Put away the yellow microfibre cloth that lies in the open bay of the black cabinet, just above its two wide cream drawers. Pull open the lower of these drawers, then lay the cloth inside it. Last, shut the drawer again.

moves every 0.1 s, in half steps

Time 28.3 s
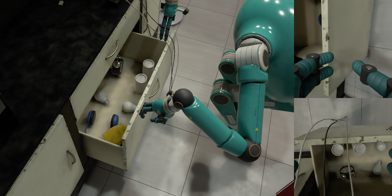C555 R533729518500600500465500406126t500425646i512574647m488574647e566679584 L511748403453585524579553468026t500522645i512479646m488479646e599732361

L495596504505506511500e554556539
L485586506505504509500
L476556511504502507500
L466524513
L466506513
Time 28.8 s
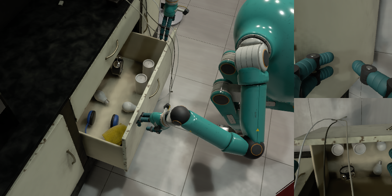C555 R533729518500600500465500406126t500425646i512574647m488574647e566679584 L506766405447580529574560468026t500522645i512479646m488479646e605742368

L474500509
L470500510
L461500515m500496501
L450500520501498502500m500495502
L442500522
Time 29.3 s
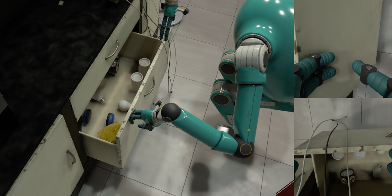C555 R533729518500600500465500406126t500425646i512574647m488574647e566679584 L497766409447580529573561469023t500522645i512480646m488482645e595743369

L432500525501498502500i500498501m500494502
L423500530m500493502e423506523
L417500531502498501500e419506529
L415498532m500492501
L417498531501498502500i500498500m500493501
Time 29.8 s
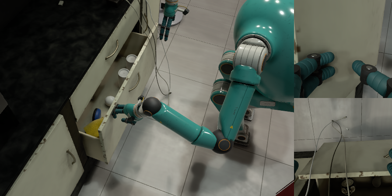C555 R533729518500600500465500406126t500425646i512574647m488574647e566679584 L477766416445578529573562470025t500522645i512479647m488481647e576744375

L421498530501498502500m500493501
L430498526501498502500m500492501
L438496523501498502500
L449496518501498502500i500499500
L457496516i500501500
